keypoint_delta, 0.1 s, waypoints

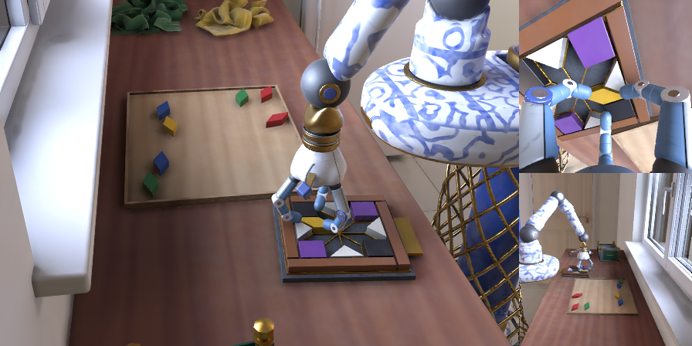R 110 634 841, 1 100 -1, -66 1 75, 45, tips 0 -30 132, 26 15 132, -26 15 132. Base. Camera 667, 1 54 84, 100 -3 0

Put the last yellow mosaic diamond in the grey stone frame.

R450480560505500511495500489t500500500i500500500m500500500 B500500500
